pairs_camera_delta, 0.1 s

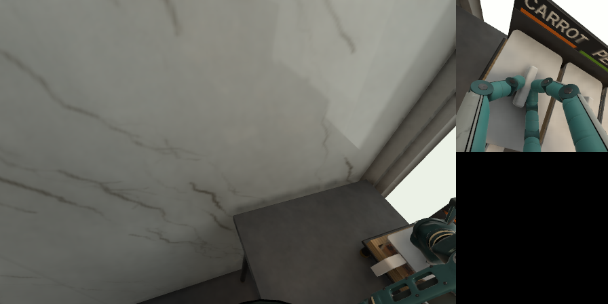R 539 242 529, 65 41 65, 28 66 -69, 6, tips 0 -20 152, 6 4 150, -6 4 150. Base. Camera 1593, 0 -71 -71

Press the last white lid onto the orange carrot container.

position x=+0 y=+1 z=+1 rotation rx=-0.1 ry=-0.1 rz=+0.1 grip=+7 thumb thumb_x=+0 thumb_y=+28 thumb_z=-16 index index_x=-21 index_y=-19 index_z=-20 middle middle_x=+13 middle_y=-11 middle_z=-9 | base forward=+0 left=+0 turn_left=+0.0
